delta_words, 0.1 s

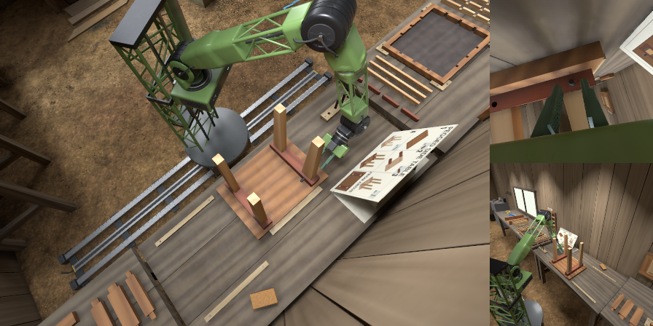R 185 1100 411, -60 55 -58, 67 -4 -74, 31. Base. Camera 1157, -12 92 37, 99 13 0

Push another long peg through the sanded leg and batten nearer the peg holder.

R right 16 up 12 away 19 tipaway 2 ccw 3 tipright 7 B500500500
